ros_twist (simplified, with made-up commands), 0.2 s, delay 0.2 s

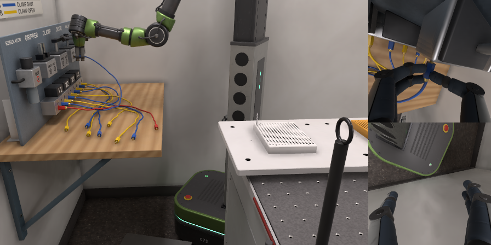R 5 -217 624, 37 16 -92, 78 48 40, 126, tips 0 -75 146, 12 74 147, -12 74 147. L 648 348 1074, 38 -28 -88, 61 -64 46, 5, tips 0 8 126, 12 -13 131, -12 -14 131. Base. Camera -541 1504 1346, 43 -82 -37, -89 -46 -1

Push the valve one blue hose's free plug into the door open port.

right_twist: {linear: {x: 0.000, y: 0.000, z: 0.000}, angular: {x: 0.00, y: 0.00, z: 0.00}}
right_gripper: {position: 0.126}
right_thumb: {thumb_x: 0.000, thumb_y: 0.000, thumb_z: 0.000}
right_index: {index_x: 0.000, index_y: 0.000, index_z: 0.000}
right_middle: {middle_x: 0.000, middle_y: 0.000, middle_z: 0.000}
left_twist: {linear: {x: 0.019, y: 0.014, z: 0.002}, angular: {x: 0.00, y: 0.00, z: 0.00}}
left_gripper: {position: 0.000}
left_thumb: {thumb_x: 0.000, thumb_y: -0.016, thumb_z: -0.015}
left_index: {index_x: 0.000, index_y: 0.014, index_z: -0.010}
left_middle: {middle_x: 0.000, middle_y: 0.015, middle_z: -0.010}
cmd_vel: {linear: {x: 0.000, y: 0.000}, angular: {z: 0.00}}
